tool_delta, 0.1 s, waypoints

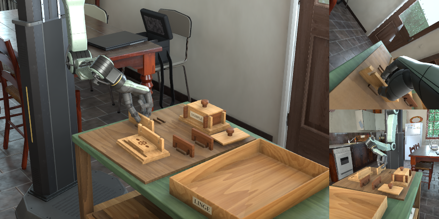R -92 853 1918, 24 95 -23, 78 -4 63, 8, tips 20 41 149, 31 69 150, 8 67 150, -13 48 79. Base. Camera 913, 0 39 92, 100 0 0

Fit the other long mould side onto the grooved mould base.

R501500502500500500492t500499500i500494500m500500500r500500500 B501500500
